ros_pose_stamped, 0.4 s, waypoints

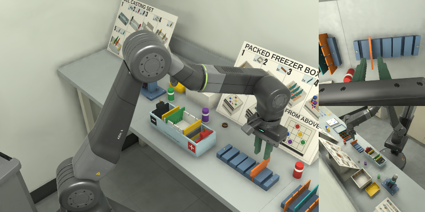R 444 -415 109, -1 1 -100, 31 95 1, 24. Camera -369 -595 906, 66 45 -60, 52 -85 -6
pose: {position: {x: 0.4441, y: -0.4155, z: 0.1086}, orientation: {x: -0.156, y: -0.988, z: -0.005, w: 0.003}}
gripper: {position: 0.0238}

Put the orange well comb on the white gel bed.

pose: {position: {x: 0.4427, y: -0.4171, z: 0.0568}, orientation: {x: -0.156, y: -0.988, z: 0.001, w: 0.000}}
